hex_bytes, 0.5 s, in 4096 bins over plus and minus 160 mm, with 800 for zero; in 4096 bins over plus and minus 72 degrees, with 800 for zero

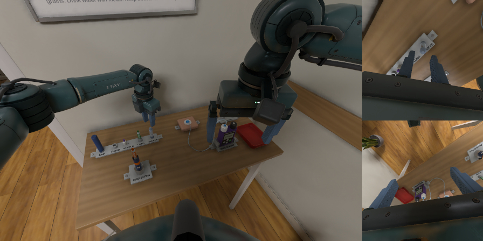R 123 243 217, 0 100 0, -100 0 3, 110. L -136 435 475, -1 100 1, 77 1 -64, 33. Base. Camera 545, 0 67 74, 100 0 0

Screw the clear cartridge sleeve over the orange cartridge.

8008008008008008000007F6810873800800800B44800800800
